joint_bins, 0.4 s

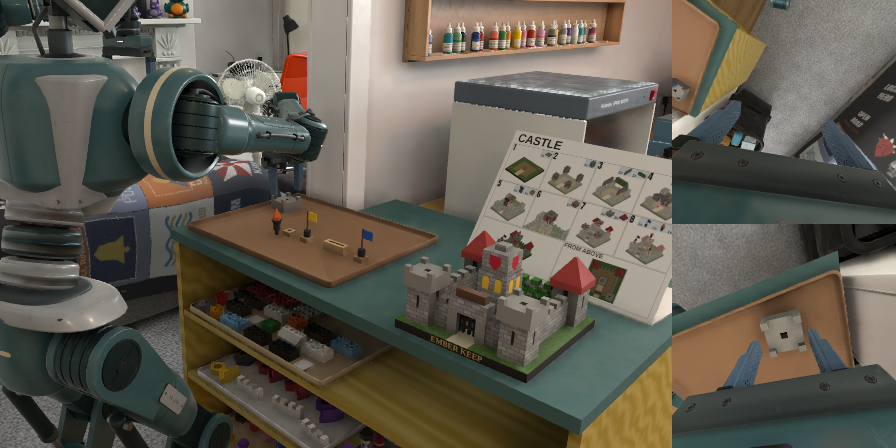R joints 76 14 -71 54 -110 94 -25, 600 -124 860, 0 0 -100, 88 -48 0, 63. L joints 127 42 -110 87 -63 98 -137, 478 233 1102, 0 0 -100, 0 100 0, 110. Torso joints 345. Base. Camera -820 -830 1322, 88 35 -33, 38 -93 2

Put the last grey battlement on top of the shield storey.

124 128 126 126 126 123 126 145 128 128 128 128 128 128 128 255 128 128 128 128
